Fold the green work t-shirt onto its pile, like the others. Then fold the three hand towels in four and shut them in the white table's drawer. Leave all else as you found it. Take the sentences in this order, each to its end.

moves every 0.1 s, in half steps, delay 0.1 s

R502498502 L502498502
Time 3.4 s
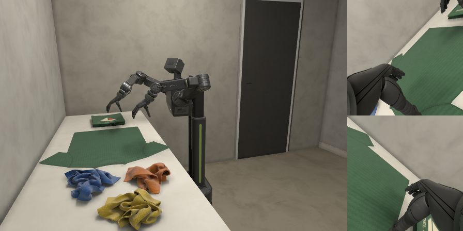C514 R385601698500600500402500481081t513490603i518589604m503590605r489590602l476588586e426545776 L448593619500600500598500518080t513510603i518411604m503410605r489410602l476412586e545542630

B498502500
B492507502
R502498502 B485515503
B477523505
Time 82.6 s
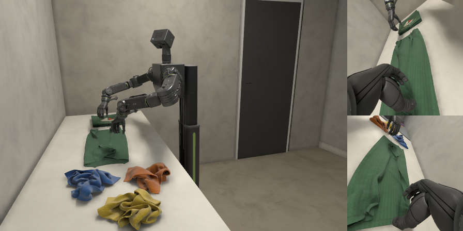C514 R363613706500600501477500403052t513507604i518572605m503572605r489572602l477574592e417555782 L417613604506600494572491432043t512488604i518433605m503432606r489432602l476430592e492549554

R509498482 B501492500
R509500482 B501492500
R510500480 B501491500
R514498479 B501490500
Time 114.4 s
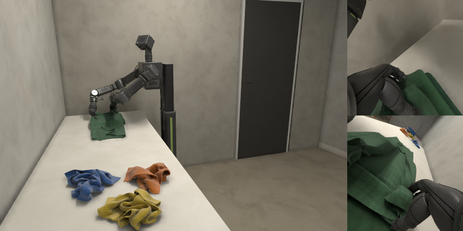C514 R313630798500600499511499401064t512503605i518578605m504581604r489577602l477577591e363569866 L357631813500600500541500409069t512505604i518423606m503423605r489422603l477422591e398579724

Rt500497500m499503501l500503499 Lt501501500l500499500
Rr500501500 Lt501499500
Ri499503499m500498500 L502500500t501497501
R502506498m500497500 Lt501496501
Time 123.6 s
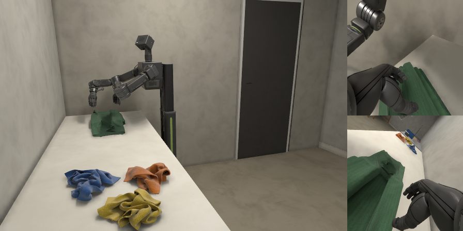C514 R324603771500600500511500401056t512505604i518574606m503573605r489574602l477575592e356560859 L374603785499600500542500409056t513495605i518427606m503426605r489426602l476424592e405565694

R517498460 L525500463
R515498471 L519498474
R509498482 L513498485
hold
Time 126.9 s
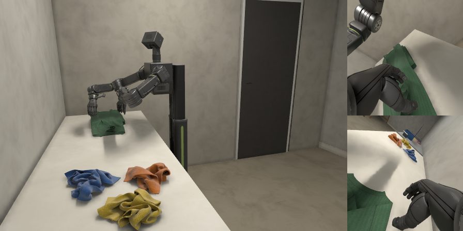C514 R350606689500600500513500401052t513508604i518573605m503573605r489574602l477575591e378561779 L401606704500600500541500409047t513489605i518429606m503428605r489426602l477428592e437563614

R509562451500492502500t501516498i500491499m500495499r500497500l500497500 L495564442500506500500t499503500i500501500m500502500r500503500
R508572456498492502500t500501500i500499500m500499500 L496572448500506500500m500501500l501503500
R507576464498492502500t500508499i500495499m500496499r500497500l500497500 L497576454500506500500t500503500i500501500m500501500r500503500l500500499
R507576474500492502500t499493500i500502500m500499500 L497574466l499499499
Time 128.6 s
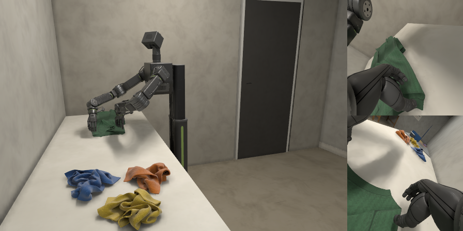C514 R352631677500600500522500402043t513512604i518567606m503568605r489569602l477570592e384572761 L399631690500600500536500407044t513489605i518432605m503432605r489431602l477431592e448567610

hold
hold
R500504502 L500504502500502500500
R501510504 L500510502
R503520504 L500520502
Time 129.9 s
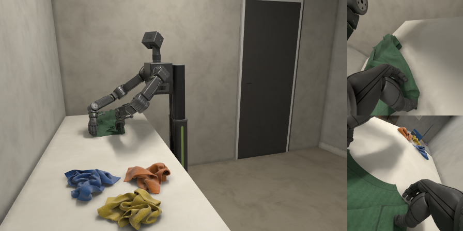C514 R352639678500600500522500402043t513512604i518567606m503568605r489569602l477570592e386575758 L399639690500600500535500406044t513489605i518432605m503432605r489431602l477431592e448571612

L502500502
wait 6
R502500502 L500502502
R502502502 L500504502
R502504502 L502506502
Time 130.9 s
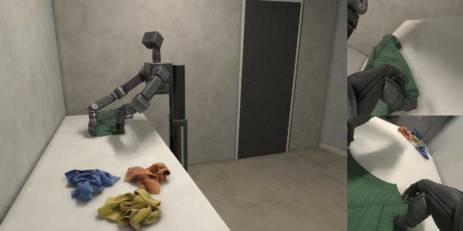C514 R352640678499600500522500402043t513512604i518567606m503568605r489569602l477570592e386575758 L399640690499600500535500406044t513489605i518432605m503432605r489431602l477431592e448571612

R502506502 L502506502
R500506502 L502506502
R500506502
R500506502
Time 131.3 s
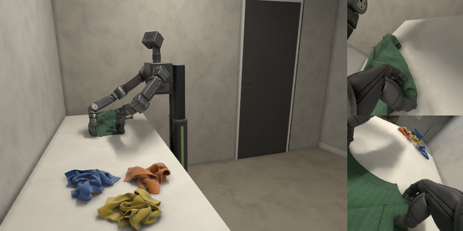C514 R352640678499600500522500402044t512511604i518567606m503568605r489569602l477570592e386575758 L399640690499600500535501406044t513489605i518433605m503432605r489431602l477431592e448571612

hold
Rt500499501 L500506502498502498500
Rt500502500i500498499m500498500r500497500l500498500 Lt500498500i500502500m500502500r500503500l500502500
R501504504t501509500i500495499r500493500l500494500 L502504500t501491499i500504500r500506500l500506500
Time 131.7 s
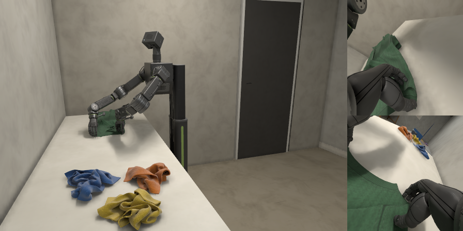C514 R352640678499600500522501402044t513511604i518567606m503568605r489569602l477570592e387575757 L399640690499600500535501406043t513489605i518433605m503432605r489431602l477431592e448571613

R501504504t501519497i500490498m500496499l500494500 L502504500t501482497i500509499m500504500r500506500
Rt502526495i500488498m500494499l500495500 Lt502476494i500513498m500507499r500505500l500505500
Rt502523494i500489498m500493499r500496500l500496500 Li500513498m500507499r500505500l500504500
Rt501512497m500494499r500495500l500495500 Lt500492498i500508499m500506500r500506500l500505500
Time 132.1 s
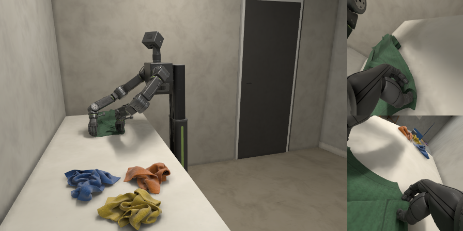C514 R352641679499600501522501402019t514528602i518556604m503562604r489562602l477563592e386575757 L399640690499600500534500406016t514469601i517442604m503438604r489438602l477437592e447571613

Rt500501500i500498500m500495500r500493500l500494500 L502504500t498518505i500492502m500497502r500497500l500497500
R502498502t499495502i500500501r500494500l500494500 L502498502500500500500t498520505i500489502m500494502
Rr500495500 Li500488502m500493502
Rt499498502i500500501l500497500 Li500490501m500494502
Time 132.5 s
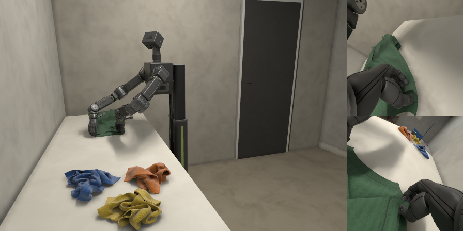C514 R352641678499600500522500402010t514532601i518553604m503557604r489555602l477557592e387575757 L399640690499600500534500406028t513480604i517439605m503439605r489437602l477436592e447571613

Ri500499500m500498500r500497500l500498500 L500502502m500496501
Rt500500501l500498500 Li501495500
Ri500498500m500498500r500497500l500498500 Li501497500
Rt499498501i500500501l500498500 Li501498500
Rt499496502m500499501r500497500l500498500 Li500499500m500499500
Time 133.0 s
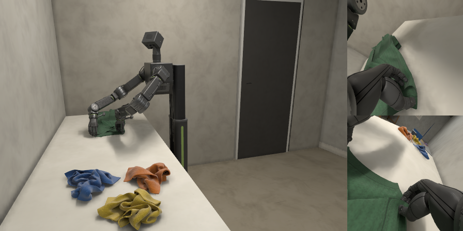C514 R352641678499600500522500402008t514532602i518551604m503555604r489552603l477553592e387575757 L399640690499600500534501406037t512484605i518433606m503435606r489436602l477435592e447571612

Rt499495502l500498500 Li500501500
Ri500501500l500499500 Li500503500m500501500r500501500l500501500
R500504502t499494501i500502500m500501500r500501499l500502500 Lt501492499i500504500m500502500r500504500l500504500
Rt499492501i500504500m500502500r500505499l500506500 L502504502t501483496i500508499m500505499
Rt499492502i500504501r500506500l500507500 Lt502478494i500511498m500506499r500504500
Rt499491502 Lt501487496i500509498r500504500l500503500
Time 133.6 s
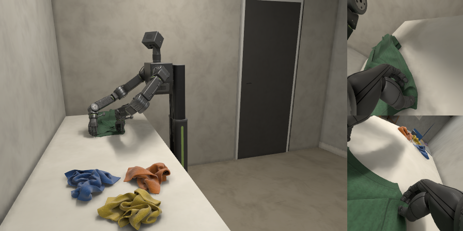C514 R352641678499600500522500402011t514530603i518553605m503555605r489552602l477554592e387575757 L399640690499600500534501406028t513478604i518437605m503437605r489439602l477438592e447571613

Rt499491502i500502501 L500504500t499513503i500498501m500499501r500499500l500498500
Rt499490502i500502500 L500504500t499519504i500493501m500496501r500496500l500496500
R500498502t499489502 L500500502500500500500i500492501m500495501
Rt499489502i500503500 Lt500507501i500493501m500495501
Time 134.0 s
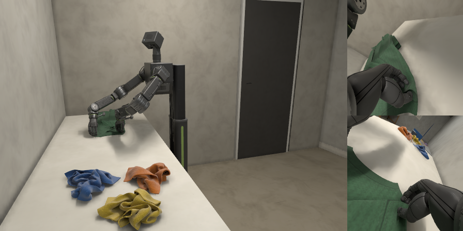C514 R352640678499600500522500402016t513527603i518555605m503556605r489556602l477558592e387575757 L399640690499600500534501406023t513477603i518442605m503441604r489440602l477437592e447571613

Rt499490502i500501500 Li500494501m500495501
hold
R503502504i500499500
Rt500497500
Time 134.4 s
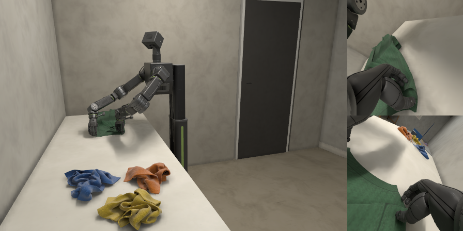C514 R352640678499600500522500402025t512519605i518557605m503556605r489556602l477559592e386575757 L399640690499600501534501406035t513484604i518436605m503436605r489437602l477435592e447571613

Rt500498500 Lm500499501
R501502504t500496500i500502500m500503500r500503500l500502500 L502500502t500501500i500497500r500499500l500499500
R501498506l500503500 L502498502
R501494506i500503500 L502494502t500502500i500496500m500498501r500498500l500498500
R502490508t501495500i500504500m500503500r500504500l500504500 L500492502498498498500
R502490510i500502500r500502500l500502500 L501490504t500503500i500497500m500497500r500498500l500498500
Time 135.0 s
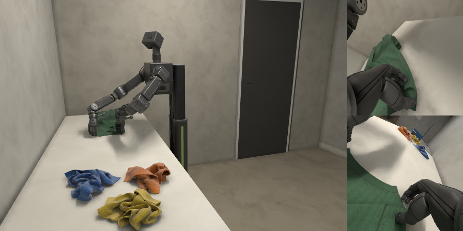C514 R352640678499600500522500402029t512517605i518559605m503559605r489559603l477561592e386575758 L399640690499600501534501406037t513484604i518434605m503435606r489436602l476434592e448571612

R502490512t501494499i500504500m500505500r500505500l500504500 Li500501500
R500494512500500498500t500500499i500502500m500503500r500502500l500502500 L503494504t500503500i500501500m500498499r500497500l500498500
R501498514t500499500i500505500m500505500r500505500l500505500 Lm500500499
R501500516t500501500m500503500 L500500502t500503500i500499500m500499499r500497500l500497500
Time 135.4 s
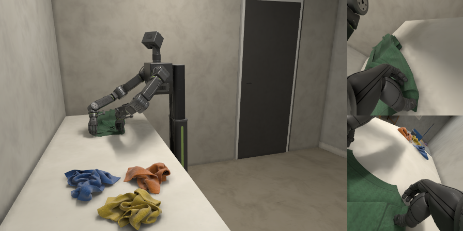C514 R352638680500600500522500402038t513512604i518563605m503563605r489563603l476565592e386575760 L399639691500600500535500406042t513488604i518433605m503432606r489433602l476432592e447571612

R500504520t500497500i500505500m500505500r500505500l501504500 L499502504t500502500m500499500
R500506520t500498500m500503500l500503500 L499506504
R501504518l500502500
R502502510l500501500
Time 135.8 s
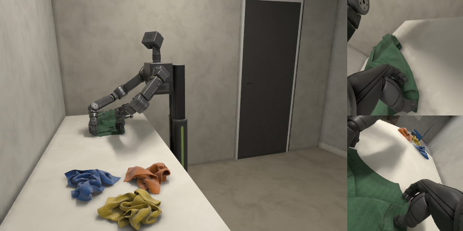C514 R351639682500600500522500402045t513511604i518568605m503568605r489568603l477570592e386575762 L398639691500600500535500406045t513490604i518432605m503431605r489431602l476429592e447571613

hold
R502500502
Rt500499500
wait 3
R502500502t500499500 L500502502
R502502502 L500504502
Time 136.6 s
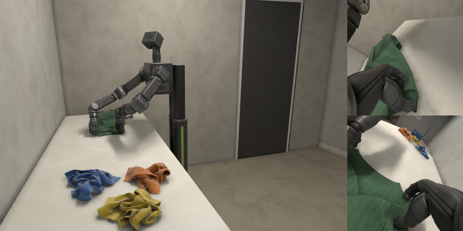C514 R351640683500600500522500402045t513511604i518568605m503568605r489569603l477570592e386576763 L398639691500600500535500406045t513490604i518432605m503431605r489431602l476429592e447571613

R502506502 L500506502
R500506502 L502506502
R501508504 L502506502
R501506504t500499500 L502508502i500499500
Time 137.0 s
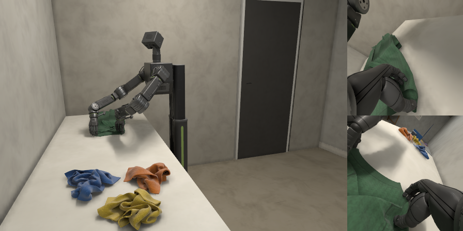C514 R352640683500600500522500402045t512510604i518568605m503568605r489569603l477570592e386576762 L398640691500600500535500406045t513490604i518432605m503432605r489431602l476429592e447572613

L500506502
hold
hold
Rt500501500i500498500m500498500r500498500l500498500 Lt500498500i500501500m500501500r501502500l501502500
Rt501510500i500495500r500494500l500494500 Lt500491499i500504500m500502500r501506500l501507500
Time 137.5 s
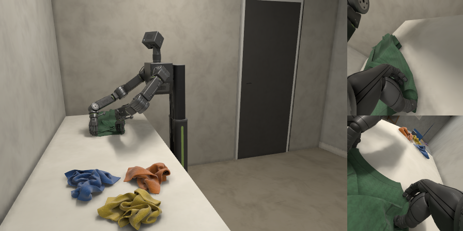C514 R352640683500600501522501402045t512510604i518568605m503568605r489569603l477570592e386576762 L398640691499600500535501406045t513490604i517433605m503432605r489431602l476429592e447572613

Rt502521497i500489499m500495499 Lt501481497i500509499m500505500r500506500
Rt502528493i499486497m500493498r500495500l500495500 L502504500t502475494i500514498m500507499r500505500l500505500
R502504502t502524494i499488498m500492499r500495500l500496500 Lt502482496m500507499r500505500l500504500
Rt501510498i500494499m500494500r500494500l500494500 Lt500494499i500508499m500505500r500506500l500506500
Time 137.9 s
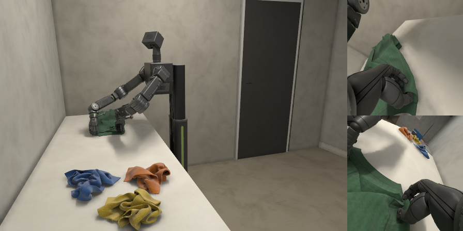C514 R351641684500600501522500402017t514530601i517556604m503563604r489563603l477564592e386576762 L398640691499600500535500406017t514470601i517441604m503438604r490438602l477436592e447572613

Rt500498502i500499501r500493500l500493500 L504504499t499503502i500503500m500503501r500507500l500507500
R502502502t499494503m500496500r500494500l500494500 L502504500t499506503m500502501r500506500l500506500
Rt499494502m500497500r500495499l500495500 Lt499507503i500501501l500504500
R502504502t499494502 L502506500i500500501r500503500l500503500
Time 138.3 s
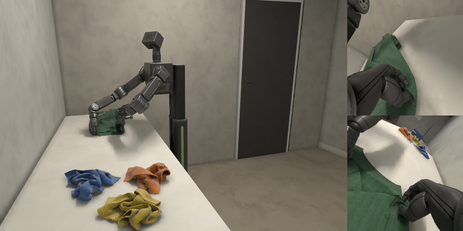C514 R351641683500600500522500402012t514532602i517554604m503559605r489555603l477557592e386576762 L398640691499600500535500406014t513470602i517445604m503442604r490445602l477444592e447572613

Rt499494502i500501500r500498500l500497500 Lt500504501m500501501r500503500
R501506504t499494502i500501501 Ll500502500
R501506504m500499500 Lm500502500
Rt500492502i500502500m500500501r500501500l500502500 L502504500t500503500i500499500m500500501r500499500l500499500
Rt499489502i501505500m500502500r500506500l500507500 Lt500506501i500496501m500498501r500494500l500494500
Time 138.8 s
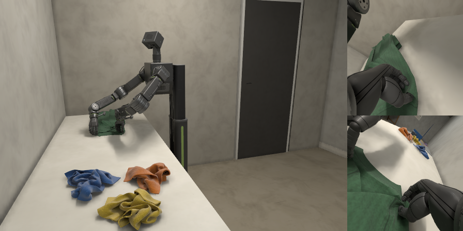C514 R352641683500600500522500402013t513530602i517555605m503558605r489552602l476553592e386576762 L398640691499600500535501406018t513474604i517445605m503443605r490448602l477447592e447572613

R501504504t499487502i501507500m500504500r500509500l500509500 Lt500508501i500494501m500496501r500490500l500491500
Rt499488502r500508500l501508500 Li500493501r500491500l500491500
Rt500487502i500504501 Li501493500m500496500l500495500
Rt500488502 Li501493501m500496501
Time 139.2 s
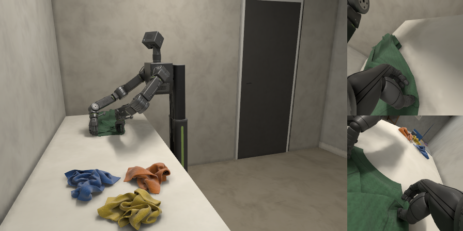C514 R352641683500600500522500402023t513525603i518560605m503561605r489560602l477561592e386576762 L398640691499600500535500406026t513481605i517443605m503441605r490440602l477438592e447572613

Rt500487502l500501500 Li501493501m501496501
Rt500494501i500498500m500498500r500498500l500498500 Lt500499500i500497501m500500501r500502500l500502500
Rt500504500i500496499m500499500r500494500l500495500 Lt500498500m500499501l500501500
Rt501514497i500492498m500497499 Lt500491499i500502500m500501500r500506500l500506500
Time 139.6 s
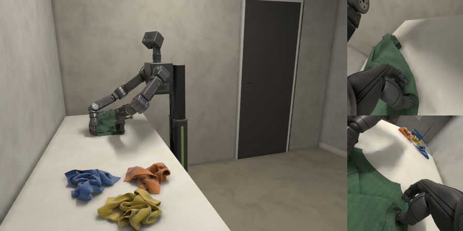C514 R352640683500600500522500402030t513519604i518562606m503562605r489562602l477563592e386576762 L398640691499600500535500406030t513482605i518440605m503439605r490438602l477437592e447572613

Rt502523493i499488497m500495498 L502506502t501485497i500506499m500503499
Rt503524491i499488497m500494498l500498500 Lt501481494i500509498m500505499r500505500l500505500
R502502500t503524489i499487496m501492498r500498500l500497500 Lt502476490i499513496m500507498r500503500l500503500
Rt502514494i500491497r500497500l500496500 Lt501485494i500510497m500506499r500503500l500503500
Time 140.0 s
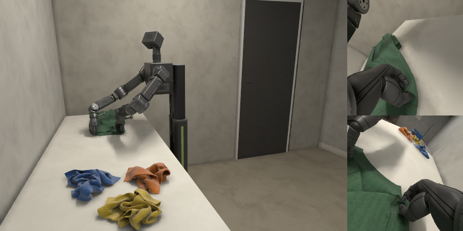C514 R351641684500600500522500402006t514536600i517552603m503558604r489556602l477558592e386576762 L398640691499600500535500406013t514469602i518444604m503442604r490444602l477443592e447572613

R502502502t501507498i500493499m500495500 Lt500497499i500505499m500503500r500503500l500503500
R502504502t500501500i500495499m500498500r500497500l500497500 L502504500t500503502i500503500m500501501r500503500l500503500
Rt500498502i500497500m500498501r500497500l500497500 Lt500506503i500501501
Rt499497502i500498500r500497500l500497500 L502506500t500506503i500500501m500500501r500502500l500502500
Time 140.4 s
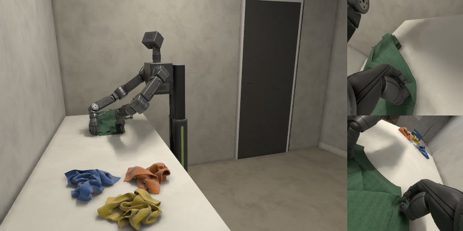C514 R351641683500600500522500402003t514538600i517552604m504555604r489553602l477554592e386576762 L398640691499600500535500406002t513462600i517448604m503446604r490448602l477446592e447572613

Rt499495502i500499500m500499500 Lt500506503r500502500l500502500
Rt499495502
Rt499494502i501500500l500501500 Lt500504501i500499501r499500500l501500500
Rt499491503i501501501m500499501r500503500l500503500 Lt499505501m500500501r500497500l500497500
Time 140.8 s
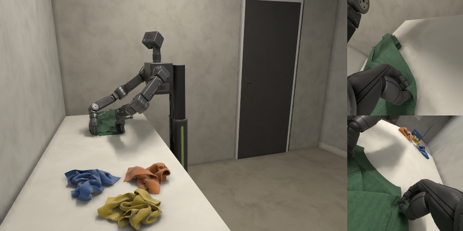C514 R352641683500600500522500402005t514535601i517552604m504554604r489550602l477552592e386576762 L398640691499600500535500406008t513468603i517449604m503446604r490450602l477448592e447572613

Rt499495502m500501501r501500500l500500499 L502504500m500502501
Rt500504499i500496499m500498500l500499500
R501506504t501514495i499491497m500495498r500497500l500498500 Li501498501m500502501
Rt501516493i499489496 Lt500498501i500500501r500502500l500502500
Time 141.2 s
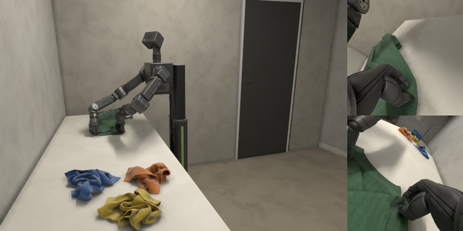C514 R352641683500600500522500402006t514534602i518552605m504554605r490551603l477552592e386576762 L398640691499600500535500406013t512473604i517449605m503447605r490447602l477446592e447572613

R501504504t503525486i499484493m500491496l500499500 Lt501494499i500501500m500501500r500505500l500505500
Rt504526484i499483492m500491496l500499500 Lt502480493i500509497m500505498r500506500l500506500
Rt504525485i500483493 Lt504471486i499515494m501509497r500505500l500505500
Rt504526484i500481492m500490496r500499500l500499500
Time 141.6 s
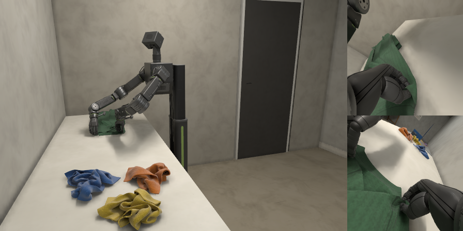C514 R352641683500600500522500402002t513538601i516552604m503553604r489549603l477551592e386576762 L398640691499600500535500406001t513464602i518451604m503449604r490452602l476451592e447572613

Rt505527482i500480491l500499500 Lt505472482i499519491m501509496
R502504502t504528482i499479491m501489496r500498500l500499500 Lt506471481i500520491m500509496r500501500
Rl500499500 L502506498t506470480r500501500l500501500
R502506502t503528481l500499500 Li499521490m500509496r500502500
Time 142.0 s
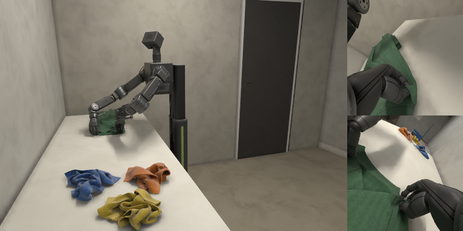C514 R351641683500600500522500402000t516539601i523551605m503552605r489548603l477550592e386576762 L398640691499600500535500406000t513462602i517451605m504452604r490454602l476452592e447572613

Rm500488495r500498499l500498500 Li499522490m500510496l500502500
R502504502t503528481
Lt505470480
Ri495479490 Lt505469479r500501500l501501500
Ri495478490 Li498523489m501510495
Lr500501500
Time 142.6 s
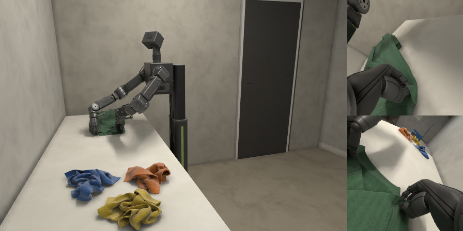C514 R352641683500600500522500402000t514539601i519552605m503551605r489546602l477548592e386576762 L398640691499600500535500406000t513462602i518451605m503453604r490456602l477455592e447572613

R500506502 Lr500501500l500501500
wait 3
R500500500 L504500497
R502494498 L505494495
R503484493 L504484491
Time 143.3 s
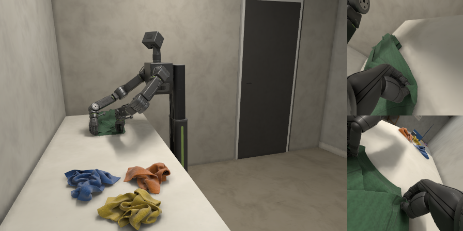C514 R352641683500600500522500402000t513540601i516553605m502551604r489546602l477548592e386576762 L398640691499600500535500406000t513462602i518451605m503453604r489457603l477456592e447572613

R504474489500500502500 L506476489498500498500r500501500
R507466482 L509468484
R510462476 L511464482500500498500
R511464471 L512466475
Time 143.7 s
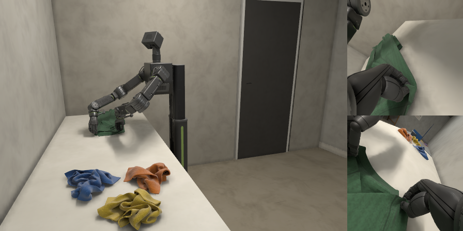C514 R352637681500600500522500402000t514541600i516553605m502550604r489546602l477548592e386575762 L399636689500600499535499406000t513460601i518450606m503454604r489457603l477456592e448570611

R512468465500502500500 L513470471
R513472461500504500500 L514474465
R514476459 L513478463
R514480459500504500500 L514482465
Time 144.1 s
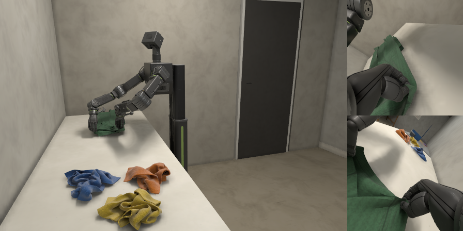C514 R354632675500600500521500402000t514541600i516553605m502550604r489546602l477548592e385573759 L401631684501600500535499406000t513460601i518450606m503454604r489457603l477456592e451566607

R513486463 L514488467
R512490469 L511492473
R510494478498502500500 L508494480
R506496487 L506496487
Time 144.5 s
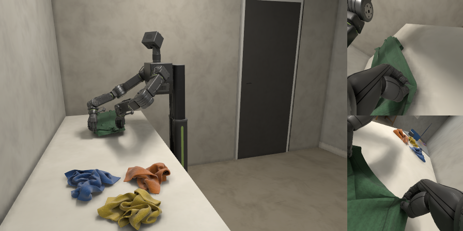C514 R356629668500600500519500402000t514541600i516553605m502550604r489546602l477548592e385572754 L403629678501600500535500406000t513460601i518450606m503454604r489457603l477456592e455562604

hold
hold
R502498502
hold
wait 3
